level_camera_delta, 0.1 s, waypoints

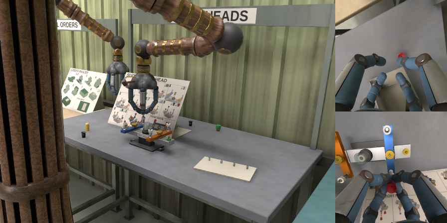R -103 371 1363, 0 100 0, -2 0 100, 8, tips 0 -12 175, 14 1 175, 1 15 175, -13 -1 175. L -284 369 1780, 0 100 0, 30 0 95, 42, tips 0 31 179, 31 0 178, 0 -30 179, -30 0 179. Base. Camera 507, 1 26 96, 100 -3 0

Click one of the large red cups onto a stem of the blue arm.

R500488500500500500493t500507496i489500493m496485491r512503492 L500500500500501500501t500500500i500499500m500500500r500500500 B500500500
